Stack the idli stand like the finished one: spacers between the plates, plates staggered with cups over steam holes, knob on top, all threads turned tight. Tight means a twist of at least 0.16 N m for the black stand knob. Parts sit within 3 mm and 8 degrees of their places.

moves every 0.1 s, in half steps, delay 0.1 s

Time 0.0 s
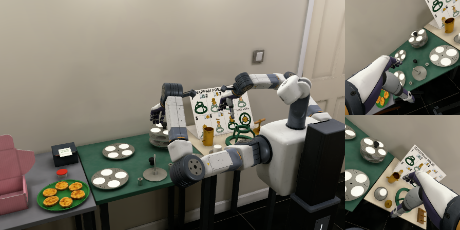C523 R569664648500600500459500591096t515488623i521606624m504606625r487607622l472604602e652630666 L491652579500600500541500409096t515512623i521394624m504394625r487393622l472396602e512654493

hold
Lm500502500
Li498500500m500519499r500511501l500502501
Li496500500m500544485r500542494l502524507
Li495500500m502555462r502563467l506554496
Lm502540457r503550448l507561468
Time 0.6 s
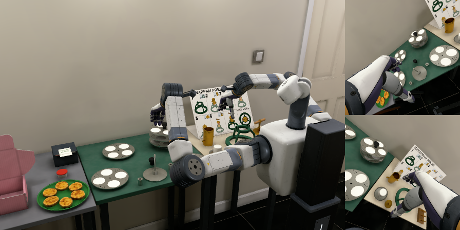C523 R569664648500600500459500591096t515488623i521606624m504606625r487607622l472604602e652630666 L491652579500600500541500409080t515512623i517394624m504440609r488438613l474424609e512654493

Li498500500m502517470l505538455
Ll501511465
Lm500501494l500499487
Lm500500495r500500498l501500496
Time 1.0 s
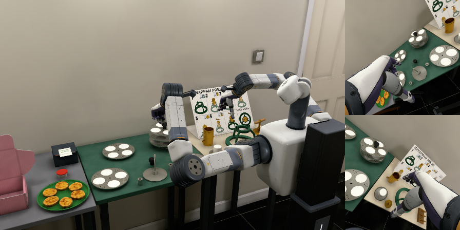C523 R569664648500600500459500591096t515488623i521606624m504606625r487607622l472604602e652630666 L491652579500600500541500409072t515512623i515395624m506457578r490461570l478462563e512654493

Rm500498500 Lr500499496l501499496
Ri498500500m500481499r500489501l500498501 Ll500499497
Ri496500500m500456485r500458494l502476507 Lr500500498
Ri495500500m502445462r502437467l506446496 Lr500500499
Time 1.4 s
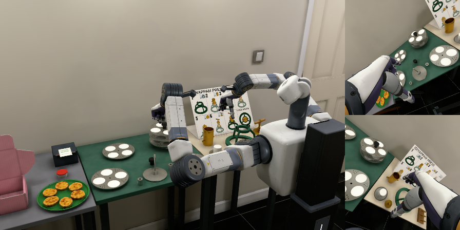C523 R569664648500600500459500591091t515488623i519605624m504583622r487589622l472597606e652630666 L491652579500600500541500409072t515512623i515394624m506456574r490460567l479461560e512654493

Rm502460457r503450448l507439468
Ri498500500m502483470r502478457l505462455
Rm501496487l501489465
Rm500499494l500501487
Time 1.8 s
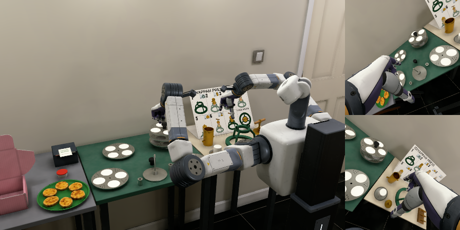C523 R569664648500600500459500591072t515488623i516605624m506544579r490540571l479537566e652630666 L491652579500600500541500409072t515512623i515394624m506456574r490460566l479461560e512654493

Rm500500495r500500498l501500496
R500498500r500500498l501500498 L500498500
R500492500r500500498e500492500 L500492500e500492500
R500484500r500500498e500484500 L500484500e500482500
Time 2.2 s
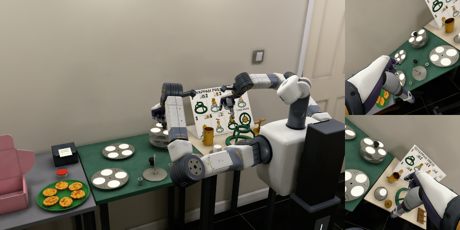C523 R569663648500600500459500591072t515488623i515605624m506544574r490539568l479538562e652629666 L491651579500600500541500409072t515512623i515394624m506456574r490460566l479461560e512654494

R500476500l500501499e500474500 L500476500e501474498
R500470500e500468500 L500468500e501468498
R500462500r500501499l500501499e500462500 L500462500e500462500
R500454500e500458500 L500456500e497460503
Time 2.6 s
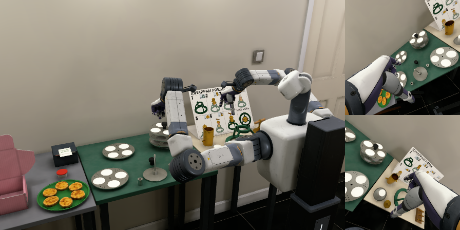C523 R569657648500600500459500591072t515488623i515606624m506544574r490540567l479539560e652622666 L491644579500600500541500409072t515512623i515394624m506456574r490460566l479461560e512647494

R500448500e500454497 L500450500e495458506
R500452500e501456498 L500450500e496458505
R500458500e500460500 L500458500e499460502
R500462500e500460500 L500462500e500462500
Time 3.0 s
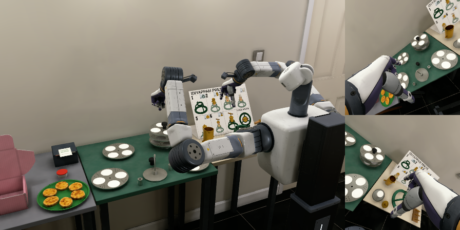C523 R569646648500600500459500591072t515488623i515606624m506544574r490540566l479539560e652613666 L491634579500600500541500409072t515512623i515394624m506456574r490460566l479461560e511638495

R500462500e500460500 L500460500e500460500
R500458500e500460500 L500458500e500458500
R500460500e500460500 L500462500e501460498
R500464500e500462500 L500464500e501462498
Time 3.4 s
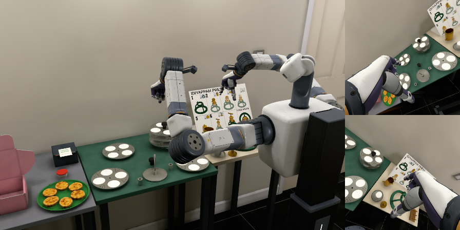C523 R569638648500600500459500591072t515488623i515606624m506544574r490540566l479539560e652606666 L491626579500600500541500409072t515512623i515394624m506456574r490460566l479461560e511631495

R500464500e500462500 L500462500e501462498
R500462500e500462500 L500462500e500462500
R500462500e500462500 L500462500e500462500
R500462500e500462500 L500462500e500462500
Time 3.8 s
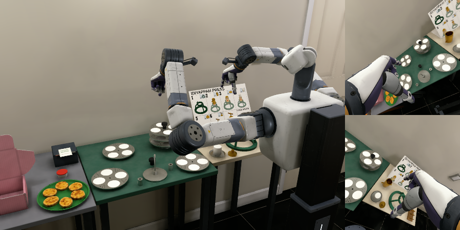C523 R569629648500600500459500591072t515488623i515606624m506544574r490540566l479539560e652595666 L491617579500600500541500409072t515512623i515394624m506456574r490460566l479461560e511621495

R500462500e500462500 L500462500e500462500
R500462500e500462500 L500464500e500462500
R500462500e500462500 L500462500e500462500
R500462500e500462500 L500462500e500462500
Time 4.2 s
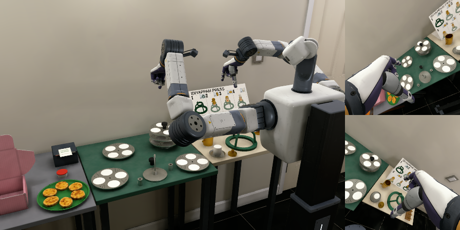C523 R569621648500600500459500591072t515488623i515606624m506544574r490540566l479539560e652587666 L491608579500600500541500409072t515512623i515394624m506456574r490460566l479461560e511612495

R500462500e500462500 L500462500e500462500
R500464500e500462500 L500464500e501462498
R500460500e500462500 L500460500e500462500
R500460500e500462500 L500460500e499462502
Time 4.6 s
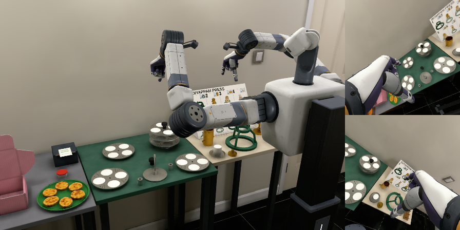C523 R569612648500600500459500591072t515488623i515606624m506544574r490540566l479539560e652579666 L491600579500600500541500409072t515512623i515394624m506456574r490460566l479461560e511604495

R500464500e500462500 L500464500e500462500
R500464500e500462500 L500464500e501462498
R500462500e500462500 L500460500e500462500
R500460500e500462500 L500460500e499462502
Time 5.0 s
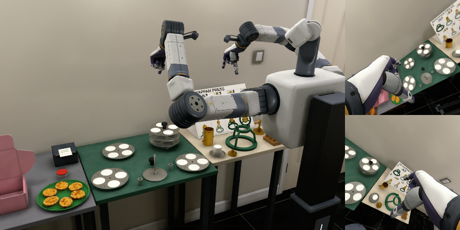C523 R569604648500600500459500591072t515488623i515606624m506544574r490540566l479539560e652570666 L491591579500600500541500409072t515512623i515394624m506456574r490460566l479461560e511596495

R500462500e500462500 L500464500e500462500
R500464500e500462500 L500464500e501462498
R500464500e500462500 L500462500e501462498
R500462500e500464500 L500462500e500462500
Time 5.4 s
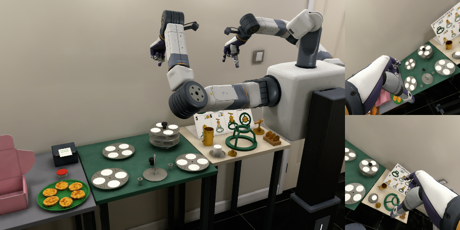C523 R569596648500600500459500591072t515488623i515606624m506544574r490540566l479539560e652562666 L491583579500600500541500409072t515512623i515394624m506456574r490460566l479461560e511587495

R500464500e499464502 L500464500e501464498
R500466500e499462502 L500466500e503462497
R500470500e500462503 L500470500e506460492
R500476500e500472503 L500476500e506466492
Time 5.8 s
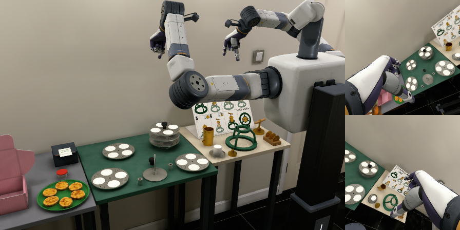C523 R569588648500600500459500591072t515488623i515606624m506544574r490540566l479539560e652554666 L491576579500600500541500409072t515512623i515394624m506456574r490460566l479461560e512579494

R500484500e499482502 L500482500e503478497
R500492500
hold
hold
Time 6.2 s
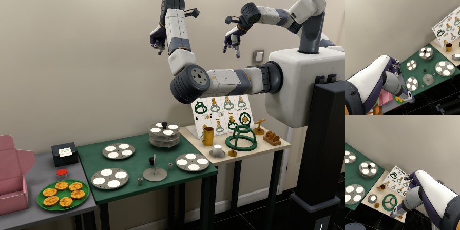C523 R570586648500600500459500591072t515488623i515606624m506544574r490540566l479539560e651551666 L491574579500600500541500409072t515512623i515394624m506456574r490460566l479461560e512576493

L500498500
hold
hold
B500502500
B500508500
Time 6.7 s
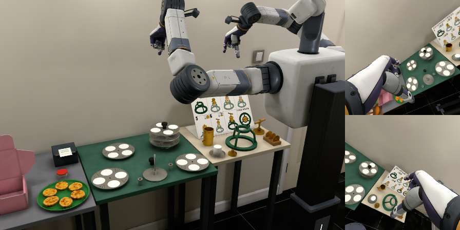C523 R569586648500600500459500591072t515488623i515606624m506544574r490540566l479539560e651551666 L491573579500600500541500409072t515512623i515394624m506456574r490460566l479461560e512576493

B500517500
B500526500
B500534500
B500541500
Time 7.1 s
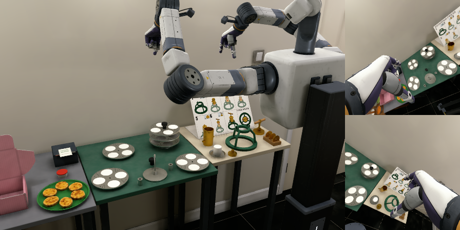C523 R560586644500600500459500591072t515488623i515606624m506544574r490540566l479539560e642551662 L482573575500600500541500409072t515512623i515394624m506456574r490460566l479461560e502576489

B500547500
B501553500
B501559500
B500562500
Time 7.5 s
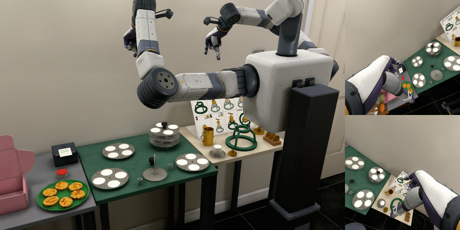C523 R539586635500600500459500591072t515488623i515606624m506544574r490540566l479539560e621551653 L461573566500600500541500409072t515512623i515394624m506456574r490460566l479461560e481576480

B500566500
B500568500
B500569500
B500569500
